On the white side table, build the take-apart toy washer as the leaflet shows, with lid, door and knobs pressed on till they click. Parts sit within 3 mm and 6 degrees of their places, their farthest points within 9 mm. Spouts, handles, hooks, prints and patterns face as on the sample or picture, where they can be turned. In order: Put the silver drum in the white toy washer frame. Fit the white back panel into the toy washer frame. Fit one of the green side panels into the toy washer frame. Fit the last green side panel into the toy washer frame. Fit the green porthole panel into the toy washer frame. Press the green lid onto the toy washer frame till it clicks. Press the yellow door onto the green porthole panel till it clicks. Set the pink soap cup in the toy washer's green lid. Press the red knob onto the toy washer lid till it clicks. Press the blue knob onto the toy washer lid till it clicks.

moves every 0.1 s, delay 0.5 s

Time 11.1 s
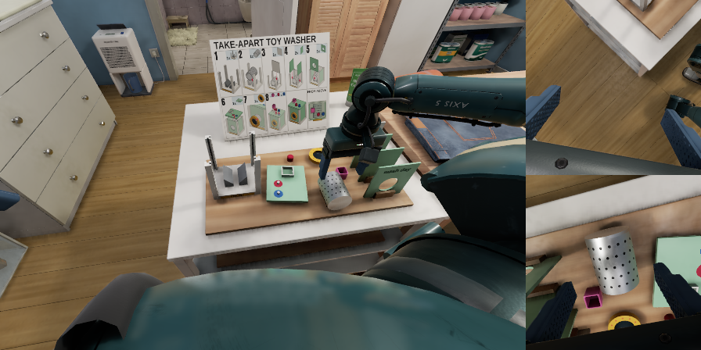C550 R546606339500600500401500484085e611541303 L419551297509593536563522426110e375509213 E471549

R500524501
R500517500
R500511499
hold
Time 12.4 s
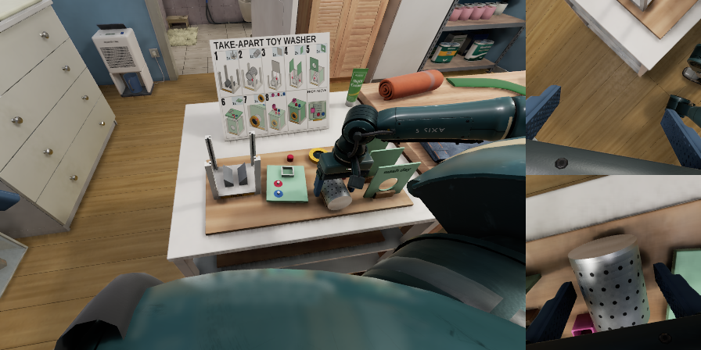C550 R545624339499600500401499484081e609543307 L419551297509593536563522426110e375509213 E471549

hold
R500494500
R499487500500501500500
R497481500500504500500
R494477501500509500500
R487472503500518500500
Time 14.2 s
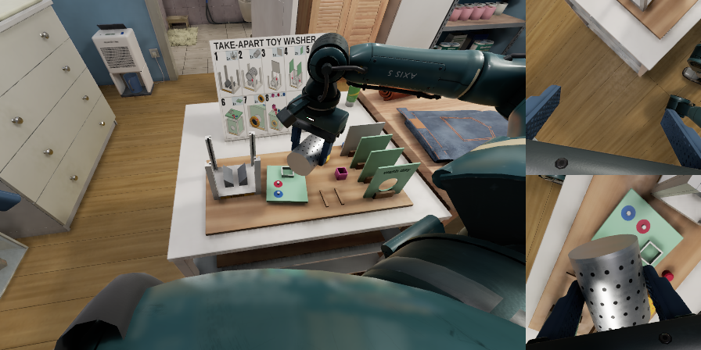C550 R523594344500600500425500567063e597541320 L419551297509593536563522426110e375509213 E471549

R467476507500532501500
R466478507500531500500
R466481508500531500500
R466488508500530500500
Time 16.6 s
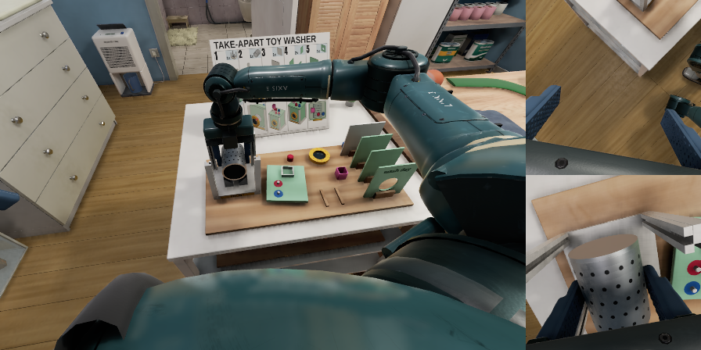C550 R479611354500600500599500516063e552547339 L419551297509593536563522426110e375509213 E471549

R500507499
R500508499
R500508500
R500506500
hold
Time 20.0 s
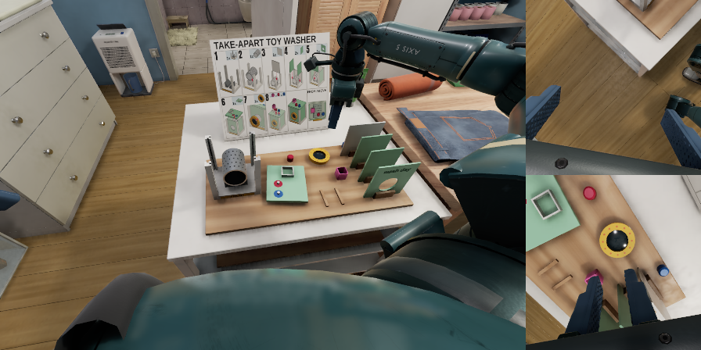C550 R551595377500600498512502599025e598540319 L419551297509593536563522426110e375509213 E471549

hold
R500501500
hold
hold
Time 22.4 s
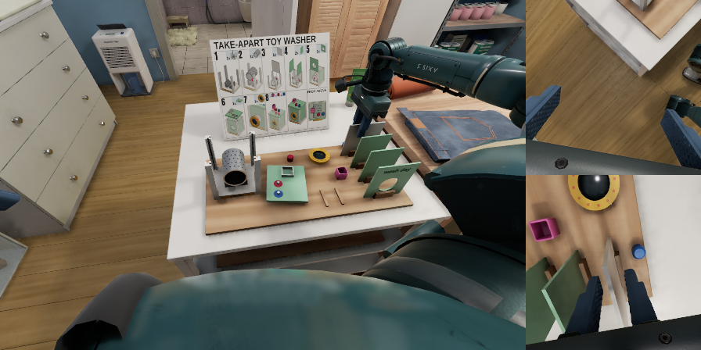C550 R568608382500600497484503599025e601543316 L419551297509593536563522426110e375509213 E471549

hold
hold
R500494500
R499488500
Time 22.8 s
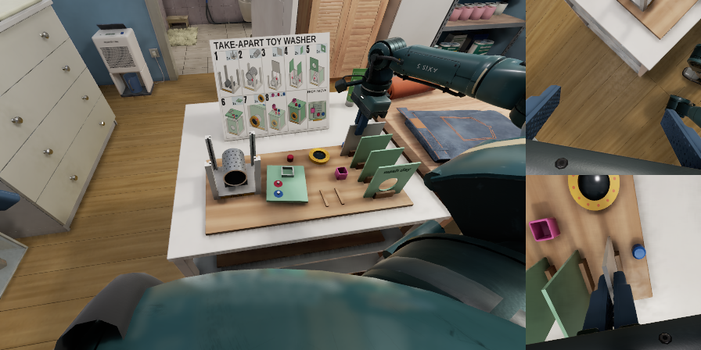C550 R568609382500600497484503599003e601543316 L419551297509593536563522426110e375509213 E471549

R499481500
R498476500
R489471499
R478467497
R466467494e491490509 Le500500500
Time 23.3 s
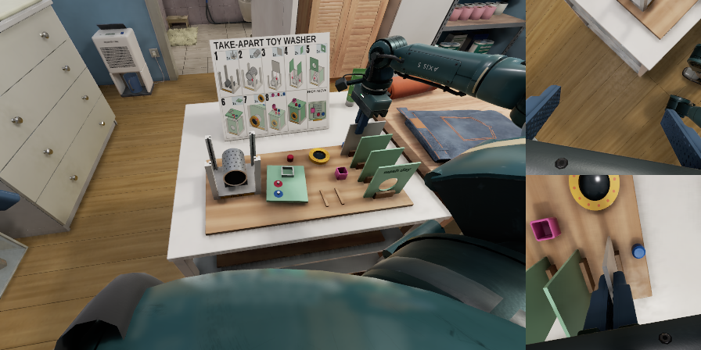C550 R568606382500600497484503599003e601542316 L419551297509593536563522426110e375509213 E471549

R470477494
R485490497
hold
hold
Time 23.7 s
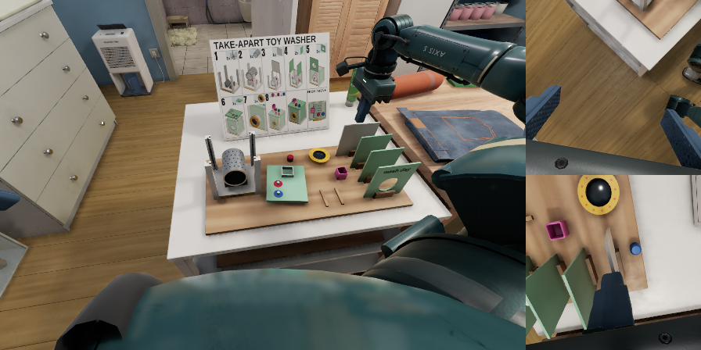C550 R563594382500600498484502599000e600541317 L419551297509593536563522426110e375509213 E471549

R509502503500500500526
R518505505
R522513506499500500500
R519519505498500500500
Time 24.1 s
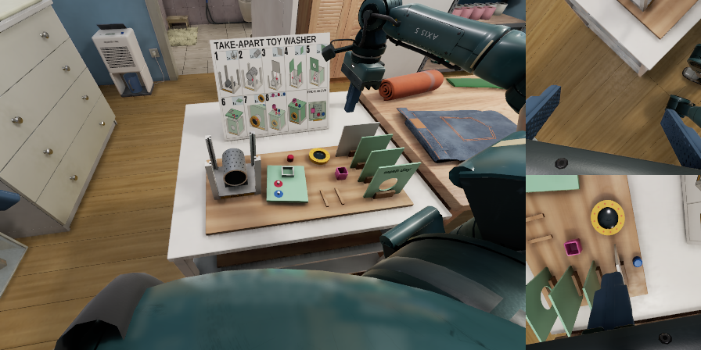C550 R556588380501600498484502599000e598538319 L419551297509593536563522426110e375509213 E471549

R510521503
R503518501
R500511500
hold
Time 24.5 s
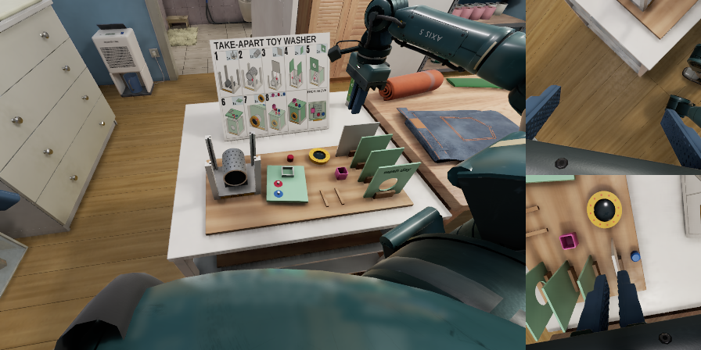C550 R562591382501600497484503599020e599539318 L419551297509593536563522426110e375509213 E471549

hold
hold
hold
hold
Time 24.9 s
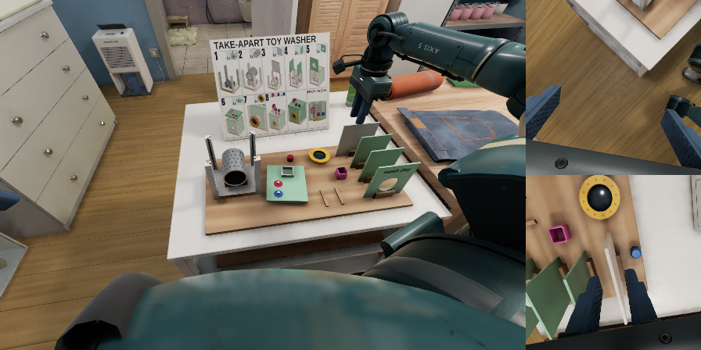C550 R565598383501600496484504599026e599540318 L419551297509593536563522426110e375509213 E471549

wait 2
R499507500
R499514499
R500520499499500499500
R501521499
R500517499
R500511500
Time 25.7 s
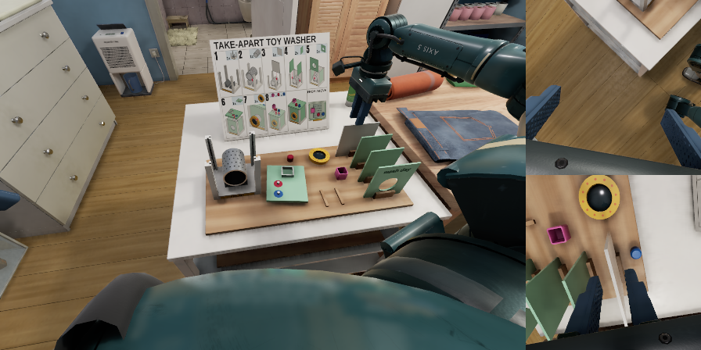C550 R564599383500600496484504599026e599541318 L419551297509593536563522426110e375509213 E471549

R500505500
hold
hold
R501499500500500500474
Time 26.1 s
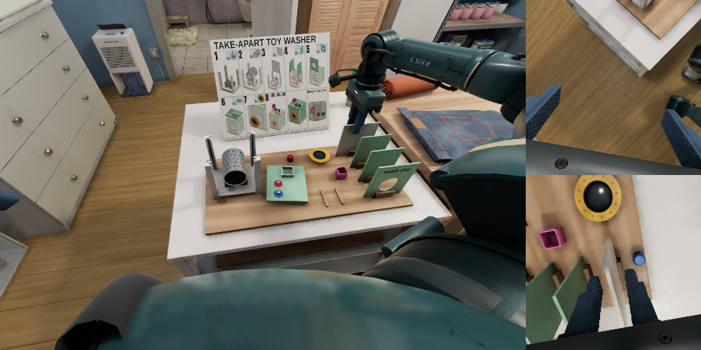C550 R564607382501600495484505599026e599542319 L419551297509593536563522426110e375509213 E471549

hold
R500500500
hold
hold
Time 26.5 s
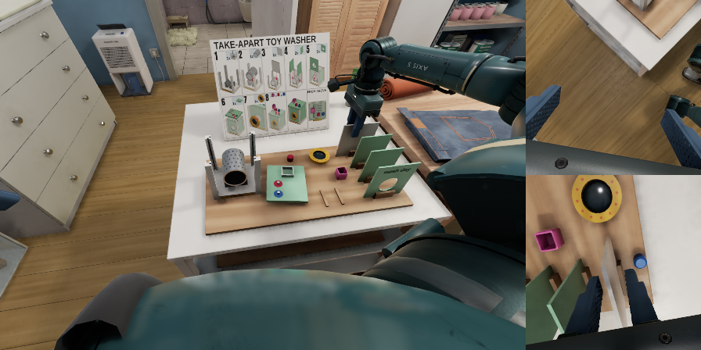C550 R564608382501600495484505599026e598543319 L419551297509593536563522426110e375509213 E471549

hold
hold
hold
R500495501
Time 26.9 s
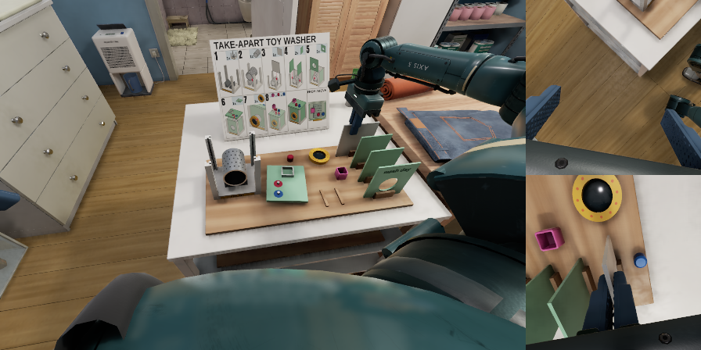C550 R564608382501600495484505599003e599543319 L419551297509593536563522426110e375509213 E471549

R500489501
R499481501
R498477501
R490472499
R480468497501500500500
R468467494
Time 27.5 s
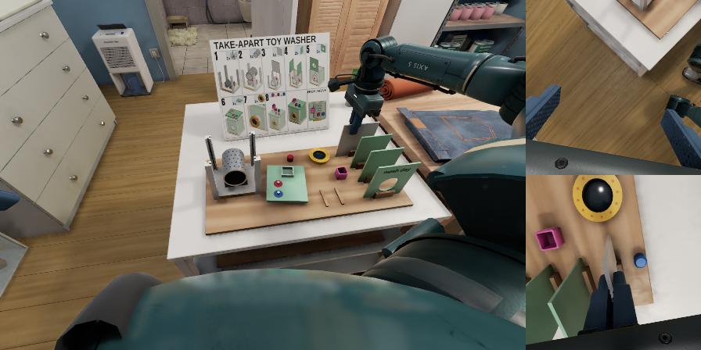C550 R564607382501600495484506599003e599542319 L419551297509593536563522426110e375509213 E471549

R460469493
R455471492e483490513 Le500500500
R453474491500500501500e481490514
R453475491501500501500e479490514
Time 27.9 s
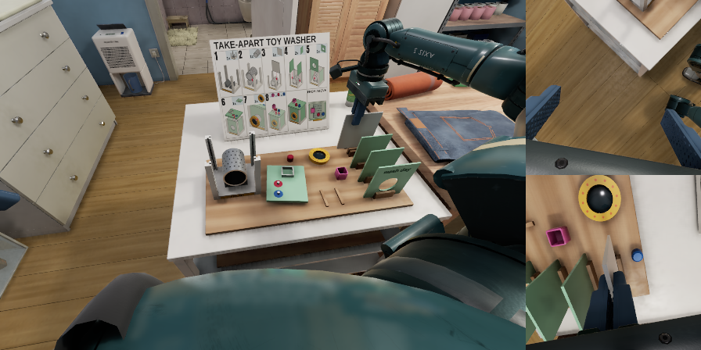C550 R561596382501600495484505599003e598540319 L419551297509593536563522426110e374509213 E471549

R452477491
R452478491
R450480490
R450483490501499500500
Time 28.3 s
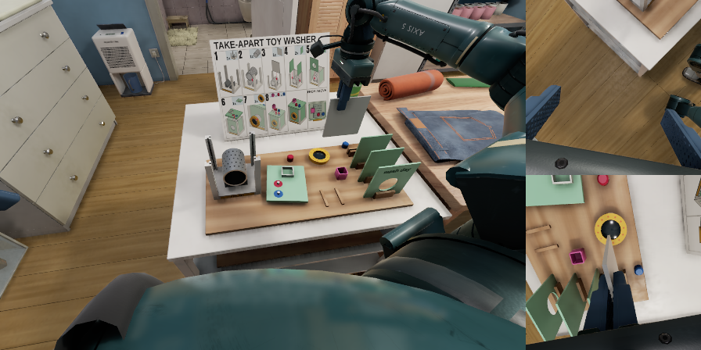C550 R544583379501600496484504599003e591537325 L419551297509593536563522426110e375509213 E471549

R449486491
R449489490
R448492490
R448496490501500501500
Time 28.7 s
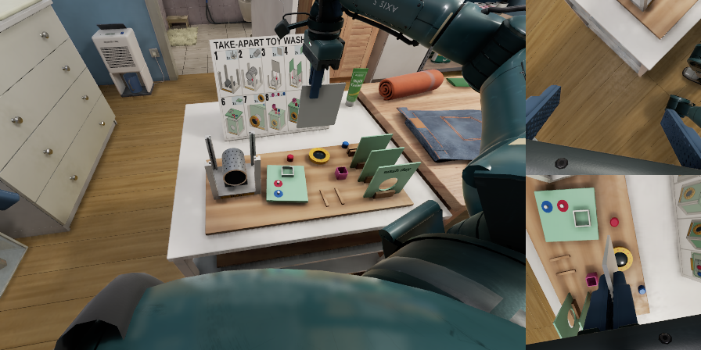C550 R527574376501600497484503599003e583533330 L419551297509593536563522426110e375509213 E471549

R447499490
R449502490501500500500e458493503
R452505491
R464508493
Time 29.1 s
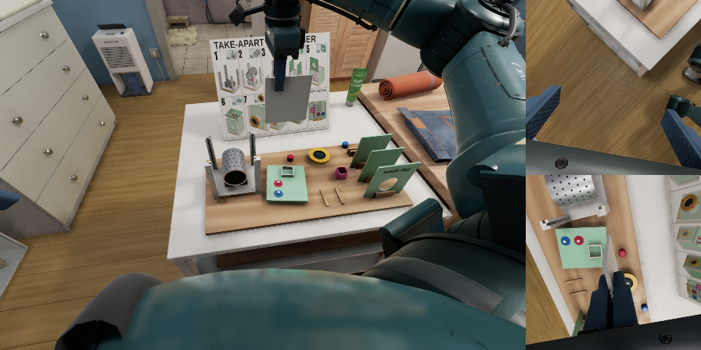C550 R502568371501600498483502599003e563530337 L419551297509593536563522426110e375509213 E471549

R476511495
R489511498
R497509499
R500505500
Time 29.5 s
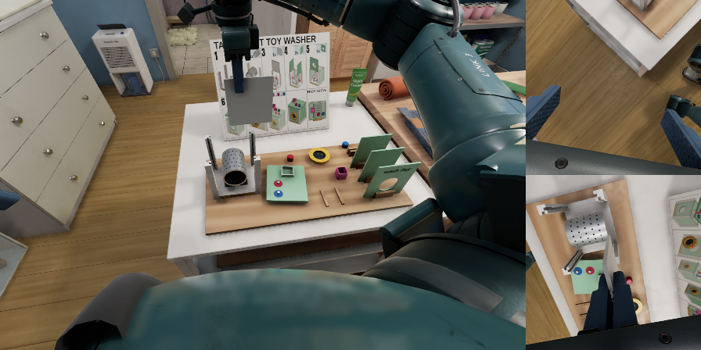C550 R480568367501600499483501599003e545527338 L419551297509593536563523426110e375509213 E471549

hold
hold
hold
R501500500
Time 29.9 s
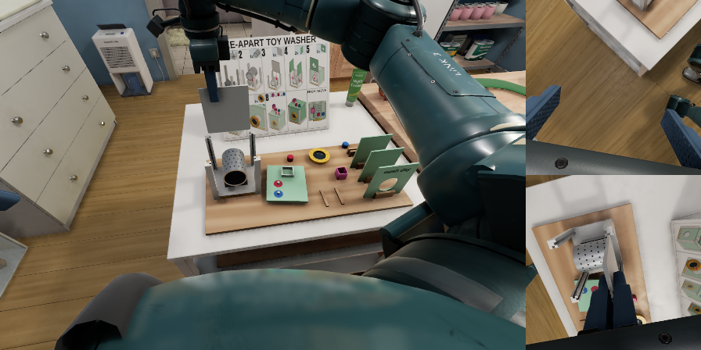C550 R471572365501600499483501599003e540529338 L419551297509593536563522426110e375509213 E471549

R501501500
R501503500
R500504500
R500505500
R500506500
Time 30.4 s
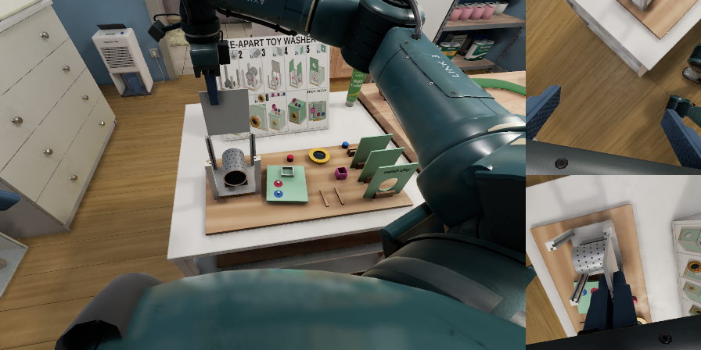C550 R471573365501600499483501599003e540530338 L419551297509593536563522426110e375509213 E471549

R501505500
hold
hold
hold
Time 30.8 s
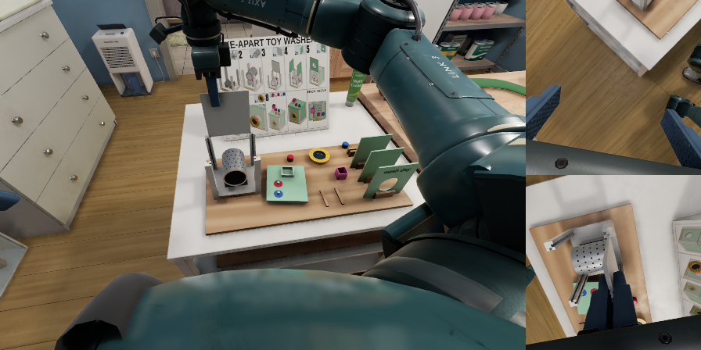C550 R471574365501600499483501599003e541530338 L419551297509593536563522426110e375509213 E471549

R500508500
R500518500501500500500
R500529500
R500536500
R500541500
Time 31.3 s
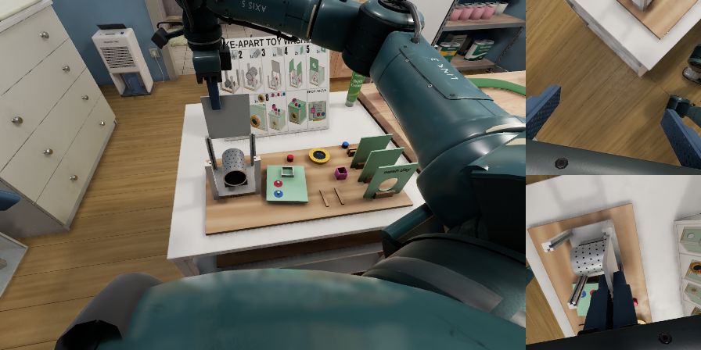C550 R471576365501600499483501599003e541531339 L419551297509593536563522426110e375509213 E471549

R500541500
R500535500
R500526500
R500517500
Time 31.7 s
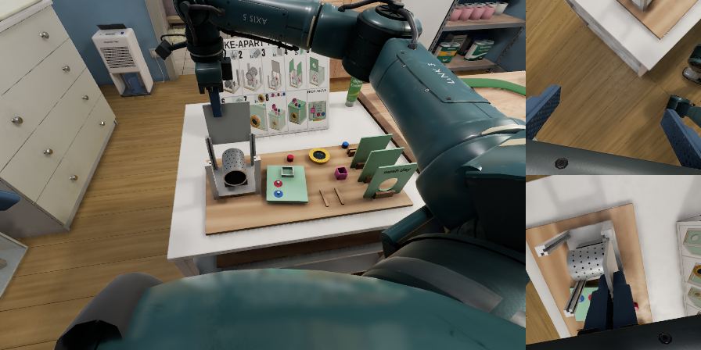C550 R471585365501600500483500599003e542536339 L419551297509593536563522426110e375509213 E471549

R500509500
R500504500
hold
hold
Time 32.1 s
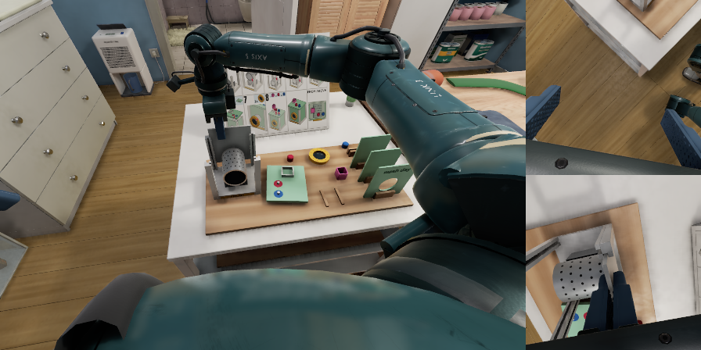C550 R471601364501600500483500599003e542543339 L419551297509593536563522426110e375509213 E471549

hold
R500499500500500500523
hold
hold
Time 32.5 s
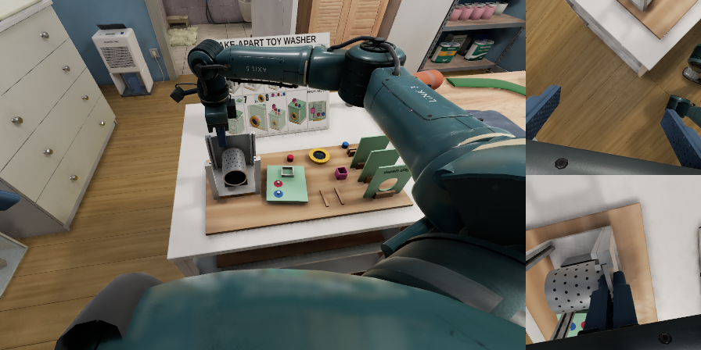C550 R471604364500600500483500599003e542544339 L419551297509593536563522426110e375509213 E471549

hold
hold
hold
R500496500
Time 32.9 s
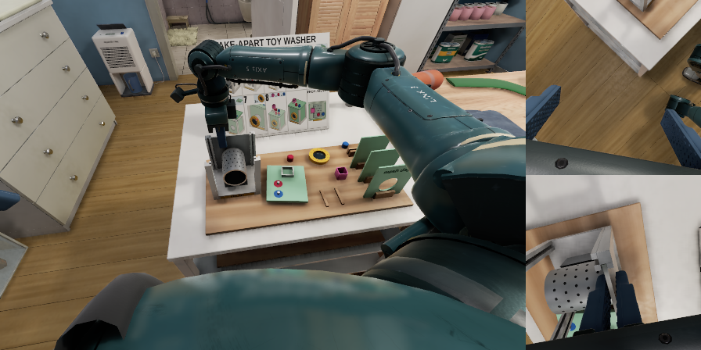C550 R471604364501600500483500599012e542544339 L419551297509593536563522426110e375509213 E471549

R500487500
R501478500
R505473500
R515474501
R530480502
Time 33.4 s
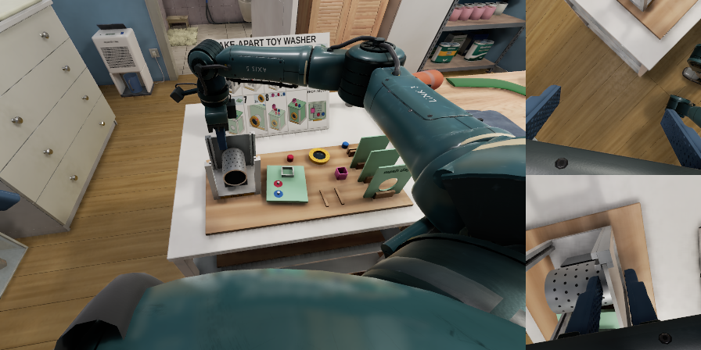C550 R471604364501600500483500599026e542544339 L419551297509593536563522426110e375509213 E471549

R543487502
R551493502
R553496503499500500500
R554499503
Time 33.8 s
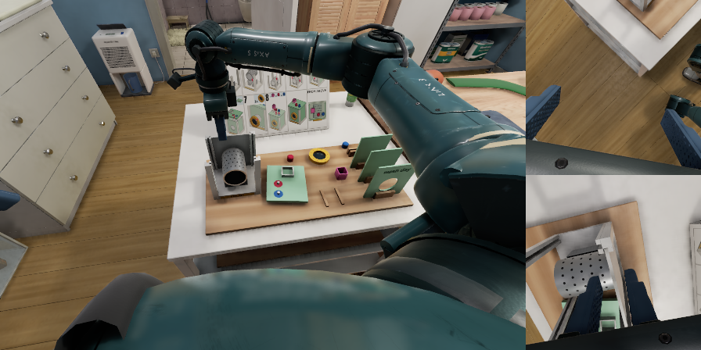C550 R474593365501600500483500599026e545539339 L419551297509593536563522426110e375509213 E471549

R554501503
R554501503
R554500503499501500500
R553501502
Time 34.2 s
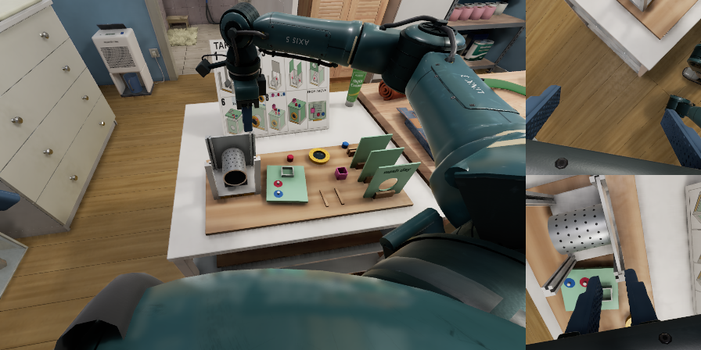C550 R494589366500600500483500599026e564538337 L419551297509593536563522426110e375509213 E471549

R554501502
R554501503
R554501503
R553501503
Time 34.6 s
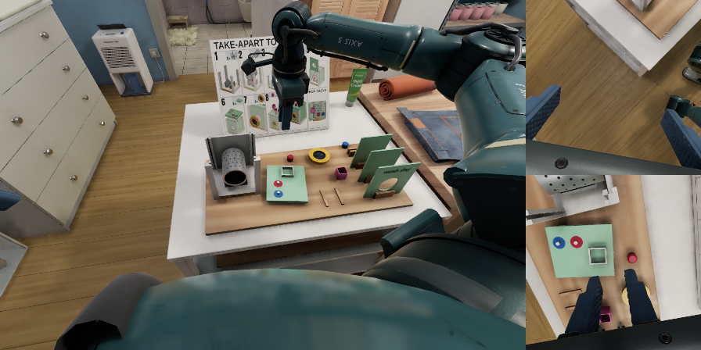C550 R515590367500600499483501599026e579539332 L419551297509593536563522426110e375509213 E471549

R553501502499500499500
R554503502
R551507502
R545512502
